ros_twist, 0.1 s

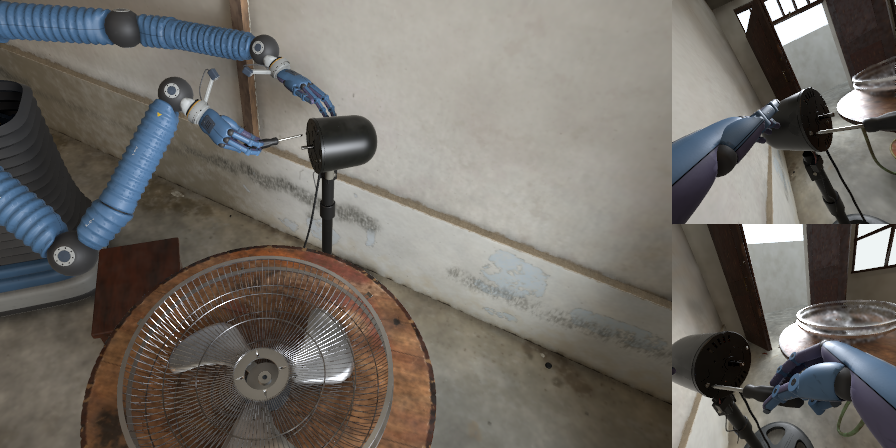R 892 -443 836, 80 1 -60, 4 -100 4, 18, tips 15 26 144, 23 57 142, 7 62 143, -9 36 58. L 1039 -350 818, 4 -53 -84, -68 60 -41, 6, tips 62 -120 84, 26 -136 133, 1 -146 137, -19 -135 133. Camera 765 -1476 1616, 23 65 -73, 96 -29 5

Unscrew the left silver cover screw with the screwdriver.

right_twist: {linear: {x: -0.002, y: -0.004, z: 0.004}, angular: {x: 1.52, y: 0.18, z: -0.03}}
right_gripper: {position: 0.003}
right_thumb: {thumb_x: 0.000, thumb_y: 0.000, thumb_z: 0.000}
right_index: {index_x: 0.000, index_y: 0.000, index_z: 0.000}
right_middle: {middle_x: 0.000, middle_y: 0.000, middle_z: 0.000}
right_ring: {ring_x: 0.000, ring_y: 0.000, ring_z: 0.000}
left_twist: {linear: {x: -0.002, y: -0.001, z: 0.004}, angular: {x: 0.00, y: 0.00, z: 0.00}}
left_gripper: {position: 0.006}
left_thumb: {thumb_x: 0.000, thumb_y: 0.000, thumb_z: 0.000}
left_index: {index_x: 0.000, index_y: 0.000, index_z: 0.000}
left_middle: {middle_x: 0.000, middle_y: 0.000, middle_z: 0.000}
left_ring: {ring_x: 0.000, ring_y: 0.000, ring_z: 0.000}
